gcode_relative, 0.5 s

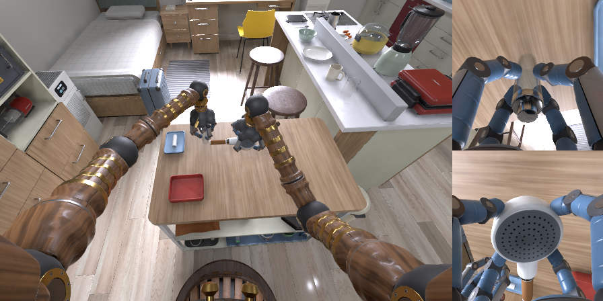R 718 -77 147, 27 3 -96, -75 63 -19, 87, tips 0 -54 178, 54 -1 178, 0 53 178, -53 -1 178. L 820 143 71, 0 0 -100, -57 82 0, 29, tips 0 24 178, 24 0 177, 0 -24 178, -24 0 178. Base. Head 2 53. Camera 113 3 861, 60 2 -80, 3 -100 0

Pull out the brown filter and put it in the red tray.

T1 G91 G1 X0.0 Y0.0 Z0.0 A0.0 B0.0 C0.0 S72.1
T2 G91 G1 X0.5 Y0.4 Z0.5 A0.0 B0.1 C-2.1 S34.3
T2 M100 (thumb) 0.0 24.2 11.6
T2 M100 (index) 28.7 0.3 14.9
T2 M100 (middle) 2.0 -34.5 19.6
T2 M100 (ring) -30.0 -0.4 16.9
